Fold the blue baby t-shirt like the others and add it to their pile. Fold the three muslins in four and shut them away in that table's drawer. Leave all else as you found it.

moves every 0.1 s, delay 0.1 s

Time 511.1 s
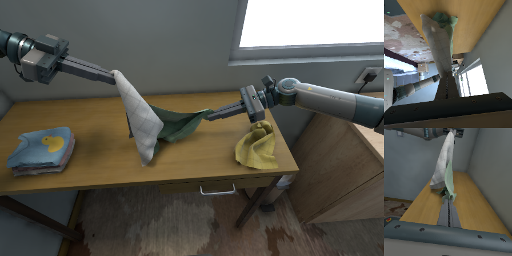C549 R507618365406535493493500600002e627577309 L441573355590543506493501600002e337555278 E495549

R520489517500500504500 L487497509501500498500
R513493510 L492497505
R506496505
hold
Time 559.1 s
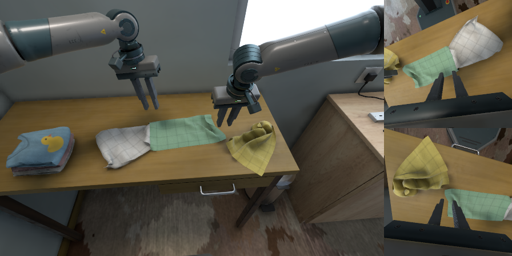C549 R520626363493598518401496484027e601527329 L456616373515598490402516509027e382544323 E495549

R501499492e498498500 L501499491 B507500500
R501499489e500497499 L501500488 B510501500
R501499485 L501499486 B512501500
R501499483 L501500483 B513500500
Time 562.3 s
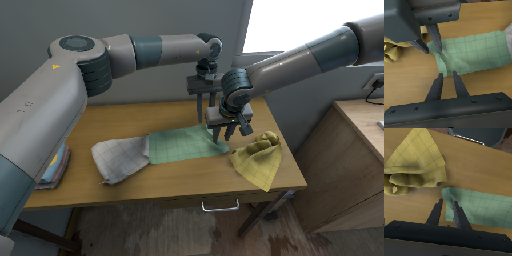C549 R517636353498598519402501482033e594532333 L506634373502598481401499483030e436553335 E495549

hold
hold
R499499499
L499499499500500500500
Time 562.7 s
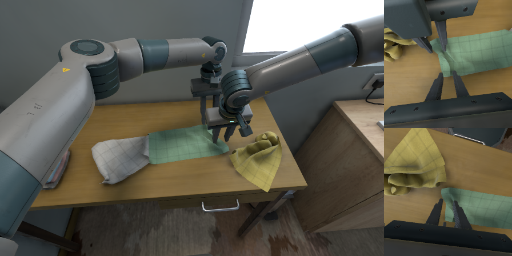C549 R517636353498598519402501482033e594532333 L508635373502598482402498482030e439554335 E495549

hold
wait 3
R498499499 L498499499
hold
R498499499
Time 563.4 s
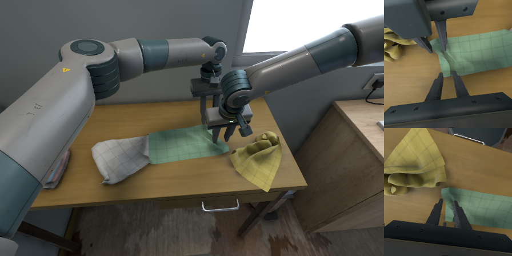C549 R517636353498598519402501482033e594532333 L508636373502598482402498482030e439554335 E495549

hold
hold
R499502499 L499502498
R499506498 L499506498
R499510498 L499511497
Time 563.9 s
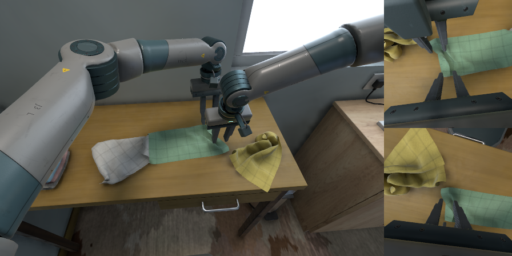C549 R517637353498598519402501482033e594532334 L508636373502598482402498482030e439554335 E495549

R499512498 L499513497
R499513499e496507503 L499515497
R499512498e496507503 L499515497
R499511498 L499514497
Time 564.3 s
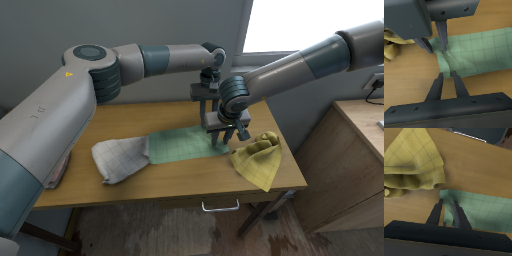C549 R517641353497598519402501482033e593535334 L508641373502598482402498482030e439557335 E495549

R500510498 L499511498500500500497
R500507499500500499497 L500507498
hold
hold
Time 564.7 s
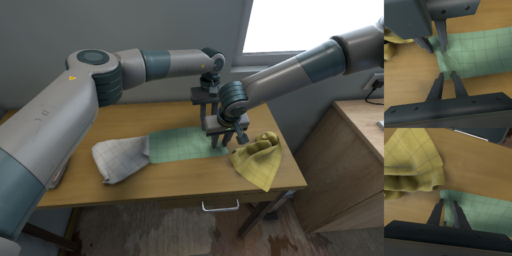C549 R517644353498598519402501482030e592537335 L508644373502598482402498482027e440559335 E495549

hold
hold
L499503499500500500503
R500502499500500500503
hold
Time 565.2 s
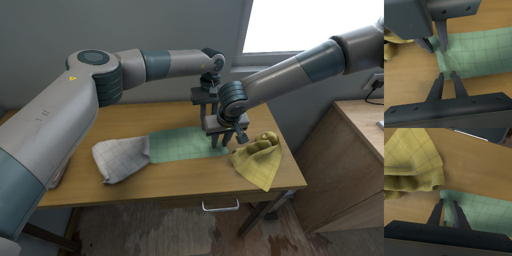C549 R517644353498598519402501482030e592537336 L508644373502598482402499482029e440559335 E495549

hold
R500502499500500499497
hold
hold
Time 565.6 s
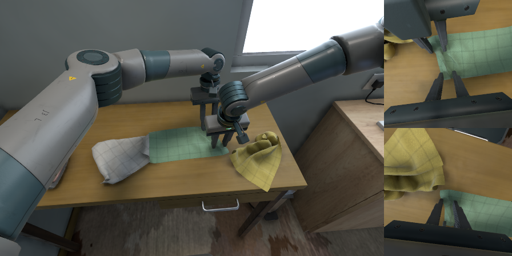C549 R517644353497598519402501482030e593537335 L508644373502598482402499482030e440559335 E495549

R500502499500500500497 L499503499500500501495
R499502499 L498503499
R498502499500500499496 L497503499500500500495
R497502499 L496503498
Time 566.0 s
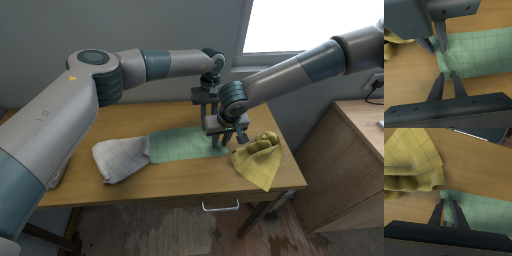C549 R517644353497598519402501482027e593537335 L508644373502598482402498482025e440559335 E495549

R497502499500500499496 L495503498500500500497
R496502499 L495503498
R497502499500500500496 L495503499500500501495
R496502499 L495503499
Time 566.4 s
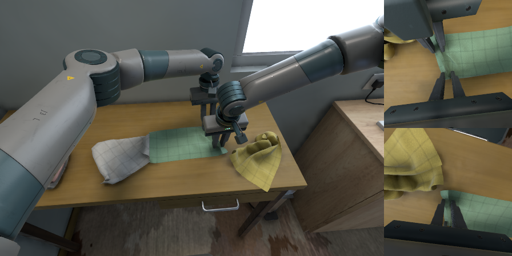C549 R516644353498598519402501482019e591537336 L507644373502598482402499482019e439559335 E495549

R496502499500500500496 L495503499499500501495
R496502499 L494503498
R496502499500500500494 L495503498500500500494
R495502499500501500494 L494503498500500500494
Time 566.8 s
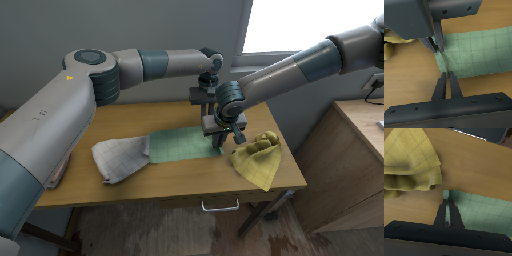C549 R515644353498598519402501482011e590537336 L506644373502598482402498482012e438559335 E495549

R494501498 L493503499500500500495
L494503499
hold
hold
